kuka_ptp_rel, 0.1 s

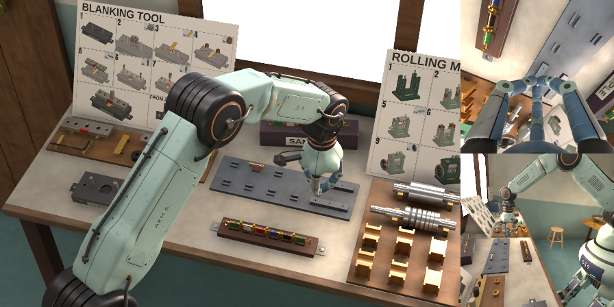R joints 34 41 80 7 51 -30, 470 -330 877, 1 0 -100, 99 -14 1, 1, tips 0 -9 146, 7 4 146, -8 4 146. Torso joints 255. Camera -641 -396 2171, 67 16 -73, 18 -98 -5

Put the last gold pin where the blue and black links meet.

PTP_REL {A1 -0.10, A2 -2.66, A3 5.36, A4 0.31, A5 -2.68, A6 -0.36}
GRIP(0.0)
